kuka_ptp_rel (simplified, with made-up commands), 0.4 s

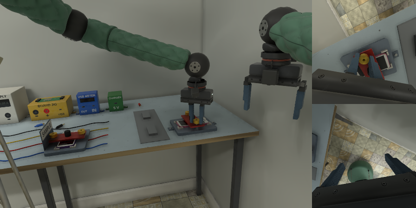R joints 33 39 -42 108 51 -104 45, 700 -239 920, 0 0 -100, 0 -100 0, 110. L joints 67 26 -98 89 69 -73 -97, 752 21 809, 0 0 -100, -26 97 0, 25. Torso joints 834. Base. Camera 113 -374 1131, 69 65 -32, 67 -74 -6

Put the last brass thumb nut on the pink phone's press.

R: PTP_REL {A1 -0.04, A2 -0.01, A3 -0.03, A4 -0.04, A5 -0.05, A6 0.07, A7 -0.02}
L: PTP_REL {A1 3.01, A2 -0.57, A3 -4.44, A4 -0.12, A5 2.56, A6 2.98, A7 -44.91}
L: GRIP(0.0)
SET_torso({t1 0.9})
